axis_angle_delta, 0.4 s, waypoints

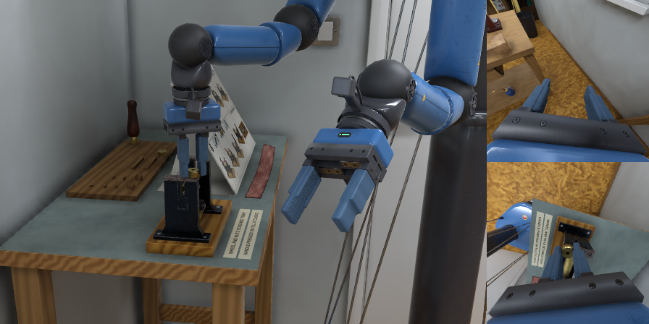R 531 145 162, 0 0 -100, 100 10 0, 22. L 432 532 231, 61 55 -57, 55 -81 -18, 66. Base. Camera 660 1135 514, -21 -92 -32, -98 22 1

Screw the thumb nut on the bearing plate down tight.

right position: 0.0 0.0 0.0; rotation: 0.00 0.00 -1.00 44.2; gripper: 0.0
left position: 0.0 0.0 0.0
base: 0.0 0.0 0.0
